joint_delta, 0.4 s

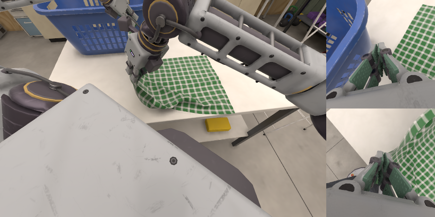R joints 87 -7 -74 103 -95 77 33, 272 312 242, -8 51 -86, 96 -18 -20, 2. L joints 49 112 -46 116 95 -48 13, 524 568 240, 65 2 -76, 0 -100 -3, 2. Torso joints 280. Camera 80 47 531, 42 32 -85, 61 -79 0

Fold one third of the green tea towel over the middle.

R538496548500529529516498 L525508542494534460490498
